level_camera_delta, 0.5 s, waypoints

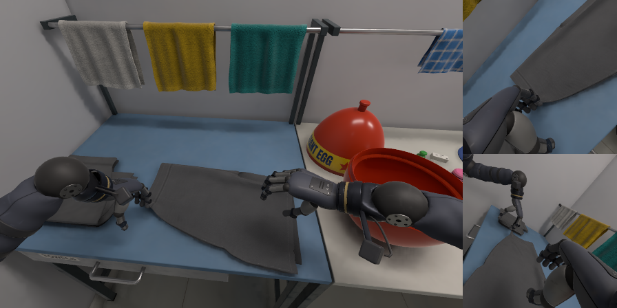R 107 401 269, -43 87 24, -76 -49 43, 50, tips 15 14 124, 21 80 125, 4 80 125, -13 80 122, -27 82 110. L -254 471 285, -5 98 -18, -30 -19 -93, 63, tips 15 -8 124, 21 -86 125, 4 -86 126, -13 -86 122, -27 -87 109. Base. Head 0 42. Camera 1327, 0 67 74, 100 0 0

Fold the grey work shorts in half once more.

R507508491496495490503t500497500i500501500m500500500r500502500l500502500 L576470536506529496491t500496500i499503500m501503500r500503500l500503500 B500500500
